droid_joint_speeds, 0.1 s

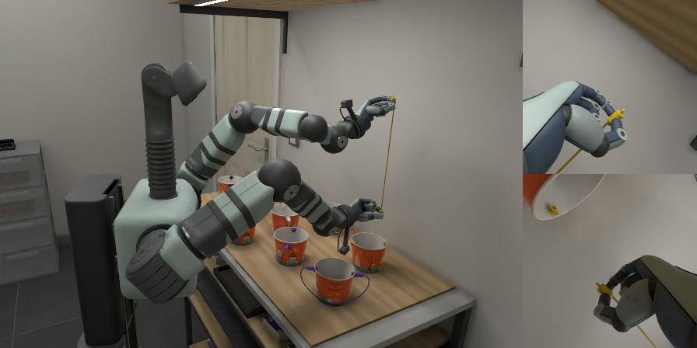R joints 128 -13 35 86 4 52 -109, 659 105 226, 98 -17 7, 17 99 2, 2, tips 15 28 90, 16 47 91, 6 38 53, -9 36 47. L joints 144 -1 52 72 70 51 88, 651 102 542, 91 -24 33, -18 -96 -21, 2, tips 16 -28 90, 17 -46 91, 6 -38 53, -8 -36 47. Torso joints 705. Base. Camera 202 -877 677, 9 94 -32, 100 -9 2

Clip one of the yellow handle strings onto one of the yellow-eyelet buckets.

[-0.01, -0.01, 0.02, -0.02, 0.03, -0.01, 0.00, 1.00, 0.000, 0.000, 0.000, 0.000, 0.000, 0.000, 0.000, 0.000, 0.000, 0.000, 0.000, 0.000, 0.01, 0.03, 0.00, 0.04, 0.00, 0.01, 0.01, 1.00, 0.000, 0.000, 0.000, 0.000, 0.000, 0.000, 0.000, 0.000, 0.000, 0.000, 0.000, 0.000, 0.000, 0.034, -0.139, 0.54]
